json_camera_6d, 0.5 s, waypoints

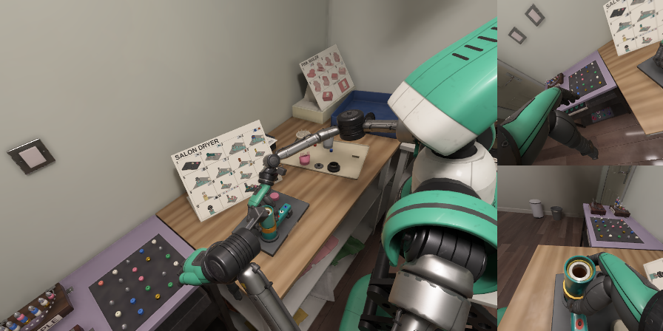R 65 204 918, 36 92 15, -88 39 -29, 57, tips 15 10 124, 24 81 125, 6 81 125, -10 40 66, -22 39 60. L -73 254 557, 15 79 59, 84 21 -49, 96, tips 15 12 123, 21 -106 124, 4 -106 125, -13 -107 122, -28 -104 102. Base. Camera 799, -15 -79 -59
{"right": {"position": [0.065, 0.204, 0.918], "rotation": [0.323, 0.030, -0.946, -0.876, 0.387, -0.287], "gripper": 0.057, "thumb": [0.015, 0.010, 0.124], "index": [0.024, 0.081, 0.125], "middle": [0.006, 0.081, 0.125], "ring": [-0.010, 0.040, 0.066], "little": [-0.022, 0.039, 0.060]}, "left": {"position": [-0.073, 0.254, 0.557], "rotation": [0.516, -0.573, 0.637, 0.844, 0.213, -0.492], "gripper": 0.096, "thumb": [0.015, 0.012, 0.123], "index": [0.021, -0.106, 0.124], "middle": [0.004, -0.106, 0.125], "ring": [-0.013, -0.107, 0.122], "little": [-0.028, -0.104, 0.102]}, "base": [0.000, 0.000, 0.000]}

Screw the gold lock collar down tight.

{"right": {"position": [0.065, 0.204, 0.918], "rotation": [0.091, 0.115, -0.989, -0.969, 0.239, -0.061], "gripper": 0.040, "thumb": [0.016, 0.028, 0.122], "index": [0.023, 0.073, 0.124], "middle": [0.006, 0.072, 0.123], "ring": [-0.010, 0.040, 0.063], "little": [-0.021, 0.039, 0.056]}, "left": {"position": [-0.073, 0.254, 0.557], "rotation": [0.516, -0.573, 0.637, 0.844, 0.213, -0.492], "gripper": 0.096, "thumb": [0.015, 0.012, 0.123], "index": [0.021, -0.106, 0.124], "middle": [0.004, -0.106, 0.125], "ring": [-0.013, -0.107, 0.122], "little": [-0.028, -0.104, 0.102]}, "base": [0.000, 0.000, 0.000]}
